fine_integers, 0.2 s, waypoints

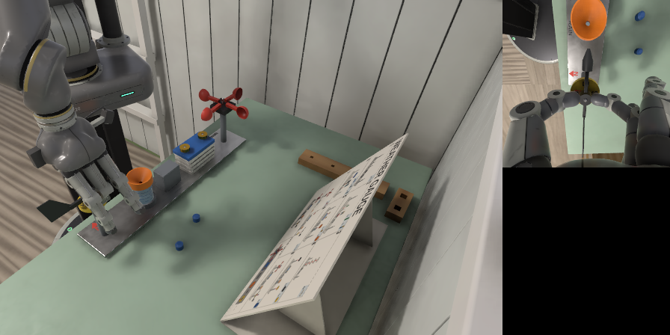R 390 -91 139, 4 2 -100, 95 31 4, 16, tips 0 -22 157, 30 108 170, 0 17 159, -30 95 176. Base. Camera 954 -140 665, -57 47 -68, 61 79 4
39021,-9126,13941,18374,25284,597,1607,0,-2204,15729,3034,10826,17015,0,1733,15949,-3034,9516,17637,0,0,0

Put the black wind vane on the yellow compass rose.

39023,-9123,13531,18359,25279,606,113,0,-1496,15365,3034,10862,16988,0,453,15287,-3034,9508,17644,-8,0,0
